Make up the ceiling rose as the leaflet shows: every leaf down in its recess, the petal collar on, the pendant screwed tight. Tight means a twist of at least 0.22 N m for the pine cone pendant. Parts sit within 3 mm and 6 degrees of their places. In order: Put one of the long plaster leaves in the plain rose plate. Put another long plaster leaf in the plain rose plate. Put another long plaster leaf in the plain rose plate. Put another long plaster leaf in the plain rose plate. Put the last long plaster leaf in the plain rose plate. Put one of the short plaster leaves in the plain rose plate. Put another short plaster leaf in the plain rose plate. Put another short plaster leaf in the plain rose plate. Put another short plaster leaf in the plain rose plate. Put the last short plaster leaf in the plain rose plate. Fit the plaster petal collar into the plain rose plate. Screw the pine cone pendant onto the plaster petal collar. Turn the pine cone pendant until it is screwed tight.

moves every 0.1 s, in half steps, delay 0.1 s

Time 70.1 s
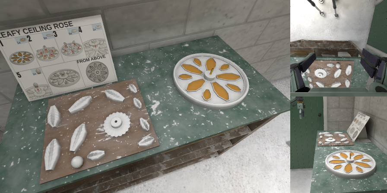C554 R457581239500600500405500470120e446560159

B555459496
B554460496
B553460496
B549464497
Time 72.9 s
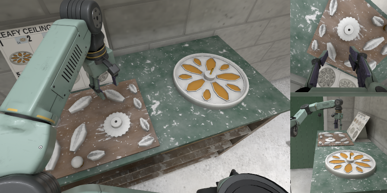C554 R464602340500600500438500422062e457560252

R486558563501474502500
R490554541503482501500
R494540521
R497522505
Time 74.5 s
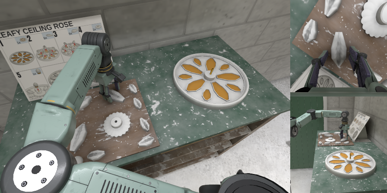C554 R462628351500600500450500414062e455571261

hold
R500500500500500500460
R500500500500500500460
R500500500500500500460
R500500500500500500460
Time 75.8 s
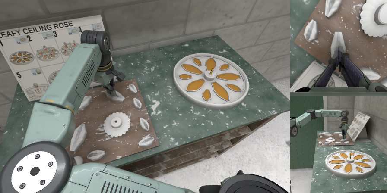C554 R462626351499600500450500414000e455571261

hold
hold
hold
hold
R500482500499500498540
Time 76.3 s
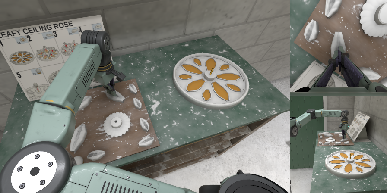C554 R462626351499600501450500414000e455571261

R500460500499500498540
R499432503499500498540
R501422502498500501540
R501448502500498500540
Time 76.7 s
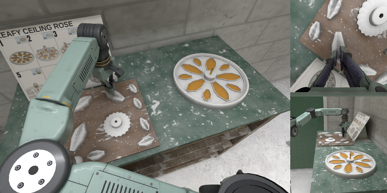C554 R462616351500600500450500413016e457565262

R501490502500498500540
R498522501500500500533
R498532501
R500522500500500500500
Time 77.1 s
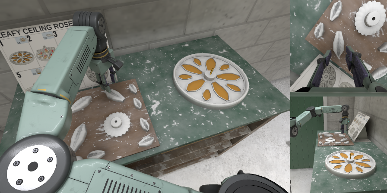C554 R462615352500600500450500413052e457566262

R500508500
hold
hold
R500518500
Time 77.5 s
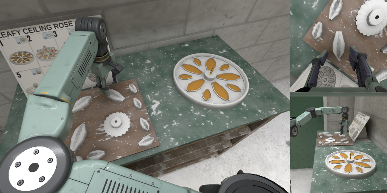C554 R462616352500600500450500413062e457566262

R502536499500502500500
R502548499
R500548500
R500540500
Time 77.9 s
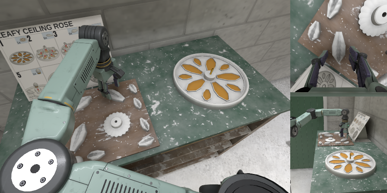C554 R462625352500600500450500414062e455571262

R502528499
R500514500
hold
R500500500
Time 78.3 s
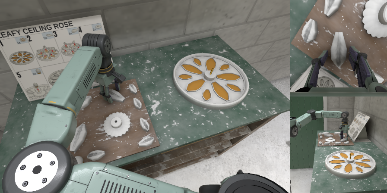C554 R462629352500600500450500414062e455572261

hold
R500500500500500500460
R500500500500500500460
R500500500500500500460
R500500500500502500460
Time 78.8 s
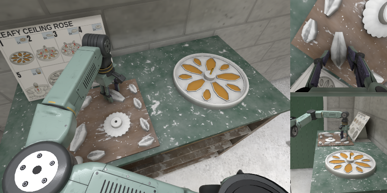C554 R462629352500600500450500414050e455572261

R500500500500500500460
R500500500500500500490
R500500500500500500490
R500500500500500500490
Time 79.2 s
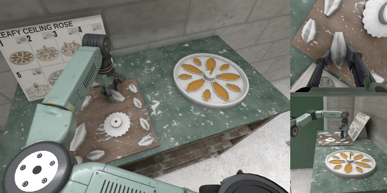C554 R462629352500600500449500414045e455572261

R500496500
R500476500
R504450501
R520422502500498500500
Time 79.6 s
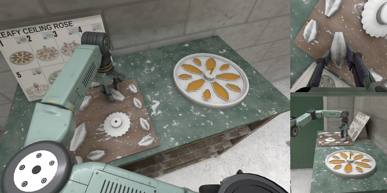C554 R462626352500600500449500414045e455572261

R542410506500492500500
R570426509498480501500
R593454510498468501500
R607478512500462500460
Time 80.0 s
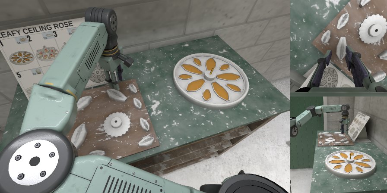C554 R476609353500600500461500408036e459561265

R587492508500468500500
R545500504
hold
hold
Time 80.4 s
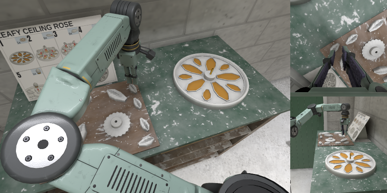C554 R487608354499600500475500403016e462558268

R500500500500500500500
R500500500500500500540
R487500498500502500540
R467500496499506498540
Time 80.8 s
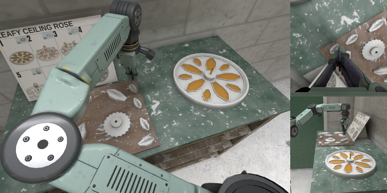C554 R487608354499600500475500403000e462558268

R441502493499514498540
R417504491500524500540
R408516489500530500540
R415528489500532500535
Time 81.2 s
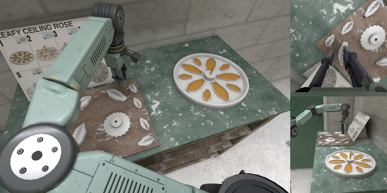C554 R471609352500600500460500408036e459562264

R437538493500526500500
R465536496501514502500
R487526500
R496512499
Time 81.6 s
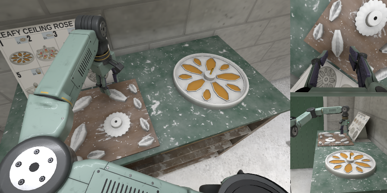C554 R462616351500600500449500414062e456568262

R500504500
hold
hold
R504510501
R513524502
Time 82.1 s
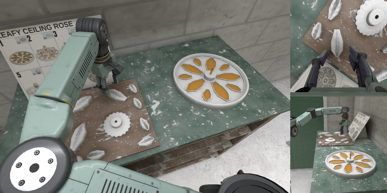C554 R462617351500600500449500414062e456568262

R513540502
R509548501502500499500
R503546501
R500536500
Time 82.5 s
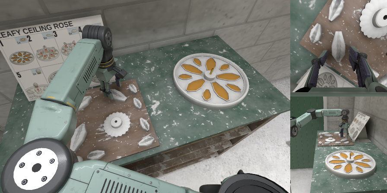C554 R464624352500600500449500414062e455571262

R500520500
R500508500
hold
hold
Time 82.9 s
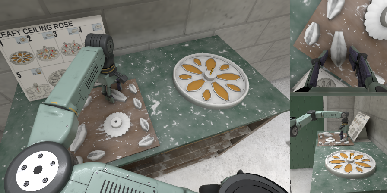C554 R464629352500600501449500414062e454573262

R500500500500500500460
R500500500500500500460
R500500500500500500460
R500500500500500500460
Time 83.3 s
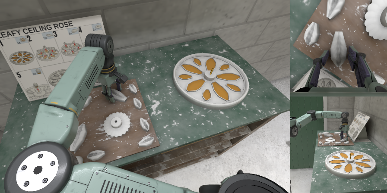C554 R464629352500600501449500414054e454574262

R500500500500500500460
R500500500500500500490
R500500500500500500490
R500500500500500500490
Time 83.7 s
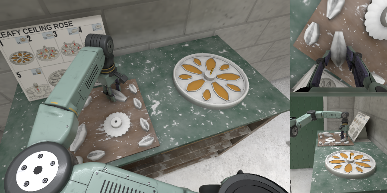C554 R464629352500600501449500414045e454574262

hold
R500484500
R502460499
R513432502
R530412503500496500500
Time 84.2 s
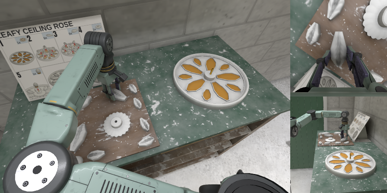C554 R464624352500600501449501414045e455570262

R557416507498484501500
R582440508498472501500
R602466512500464500500
R609486512499460498500e524464528
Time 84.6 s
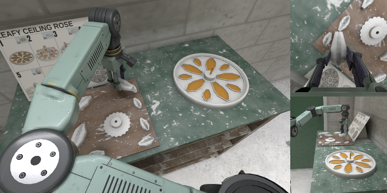C554 R475610353500600500459500409045e459563265

R609496512499460498500e518486538
R611500511499460498500e515504548
R611502513500462500500e518504551
R611500513500460500500e523508558
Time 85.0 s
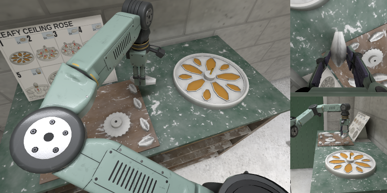C554 R498608355500600500486500401045e463559273

R613498512502460499500e527502559
R613500512501460497500e533496559
R613500512499460498500e538504566
R611500511499460498500e544502566
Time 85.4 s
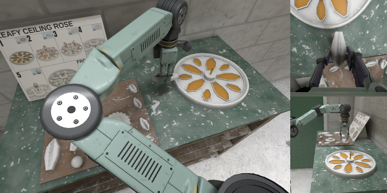C554 R521608358499600500515500401045e469558285

R609502512500460500500e548494560
R611508511502460499500e551510568
R602524510502464499500e547520563
R587546510499470498500
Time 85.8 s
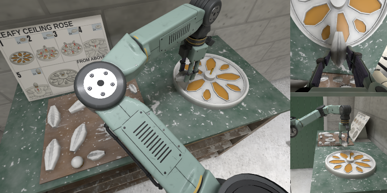C554 R547609361499600500545501411045e482560303

R561556508499480498500
R531550505
R508534499
R501516497
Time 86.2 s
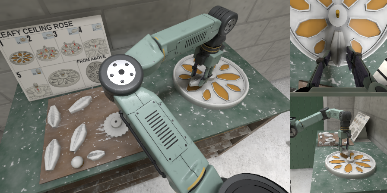C554 R558619362500600500556500417045e486563308

hold
hold
R495510504500498500500
R493520504
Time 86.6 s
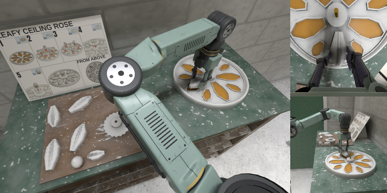C554 R558621362500600500556500417045e486564308

R492522502
R496518499
R497514499
R500512500
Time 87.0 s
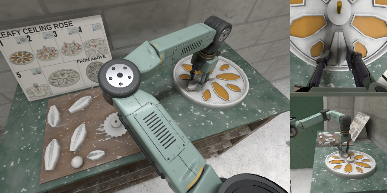C554 R557626362500600500556500417045e484566308

hold
hold
hold
R500502500500500500517
hold
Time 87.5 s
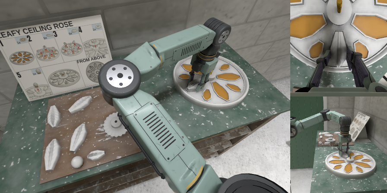C554 R557627362500600500556500417045e485566308

R500500500
hold
hold
hold
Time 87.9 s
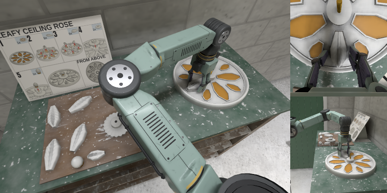C554 R557627362500600500556500417062e485567308

R500488500
R500466500
R489442497
R468424493
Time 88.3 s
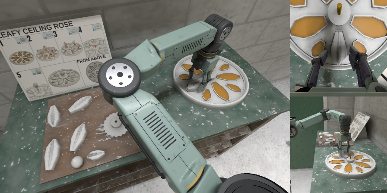C554 R556620362500600500556500417062e485564307

R441428492500498500500
R416446487500496500500
R400470483500496500500
R396488483500496500500
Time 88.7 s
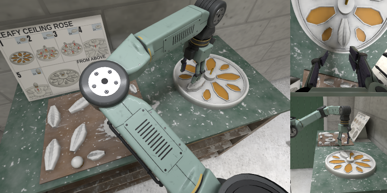C554 R541608359500600501558500418062e476560297

R390498483498494501500
R391502482498494501500
R391500482
R391500482501496502500
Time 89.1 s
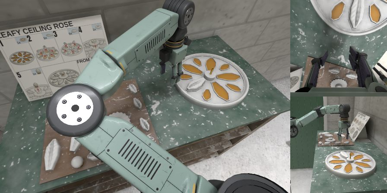C554 R521608356500600500561500420062e468562286

R391500482501494502500
R391500482500494500500
R390500483498494501500
R391502482
